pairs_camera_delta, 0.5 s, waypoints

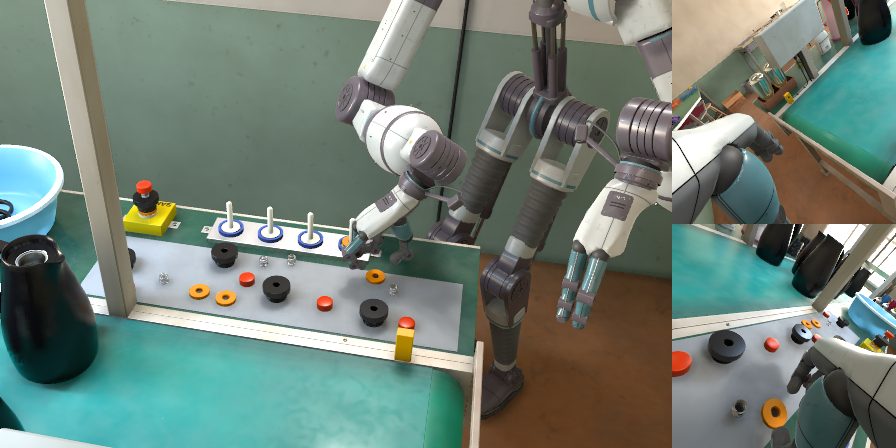R 83 82 1514, -2 80 59, -96 15 -23, 30, tips 24 24 133, 25 93 136, 8 54 93. L 374 93 1138, -2 80 60, 51 -50 70, 119, tips 21 14 152, 30 -130 154, 6 -130 154. Base. Camera 992, 3 -80 -59

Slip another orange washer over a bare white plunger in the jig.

R: position x=+1 y=+8 z=+1 rotation rx=-0.3 ry=+0.0 rz=-0.2 grip=+1 thumb thumb_x=+0 thumb_y=+0 thumb_z=+0 index index_x=+0 index_y=+0 index_z=+0 middle middle_x=+0 middle_y=+0 middle_z=-1 | L: position x=+0 y=+0 z=+0 rotation rx=+0.0 ry=+0.0 rz=+0.1 middle middle_x=+0 middle_y=+0 middle_z=+0 | base forward=+0 left=+0 turn_left=+0.0
